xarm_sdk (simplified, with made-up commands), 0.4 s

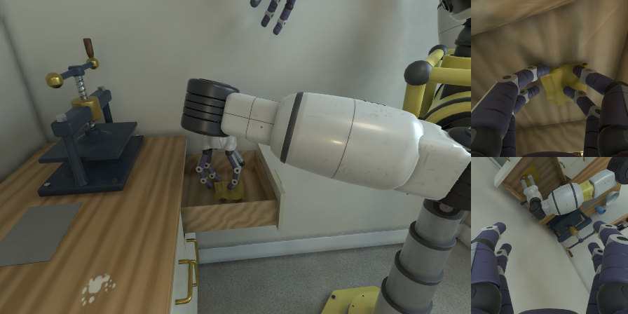R 654 87 1361, 39 42 -82, -20 91 37, 202, tips 29 -117 235, 29 116 235, -29 116 235, -29 -116 235. L 769 204 706, -9 11 -99, -86 -50 2, 54, tips 29 67 235, 29 -12 234, -29 -38 234, -29 50 234. Camera 82 948 1350, 56 -69 -46, -78 -62 -1
right.set_servo_cartesian([653.6, 86.7, 1360.5, 156.0, 25.9, -178.5])
right.set_gripper_position(850)
right.move_thumb(29.5, -116.6, 234.6)
right.move_index(29.5, 116.5, 234.7)
right.move_middle(-29.5, 116.5, 234.7)
right.move_ring(-29.5, -116.4, 234.7)
left.set_servo_cartesian([769.2, 203.7, 706.0, 178.8, 8.0, -60.0])
left.set_gripper_position(227)
left.move_thumb(29.3, 67.5, 234.5)
left.move_index(29.5, -11.9, 233.7)
left.move_middle(-29.5, -38.3, 234.5)
left.move_ring(-29.5, 49.5, 234.5)

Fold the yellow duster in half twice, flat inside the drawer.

right.set_servo_cartesian([653.7, 86.8, 1360.3, 156.1, 25.9, -178.4])
right.move_thumb(29.5, -116.6, 234.7)
right.move_index(29.5, 116.3, 234.7)
right.move_middle(-29.5, 116.3, 234.7)
right.move_ring(-29.5, -116.3, 234.7)
left.set_servo_cartesian([768.8, 203.8, 704.1, 178.8, 8.2, -60.0])
left.set_gripper_position(268)
left.move_thumb(29.3, 75.5, 234.5)
left.move_index(29.5, -13.6, 234.5)
left.move_middle(-29.5, -38.7, 234.6)
left.move_ring(-29.5, 49.3, 234.5)
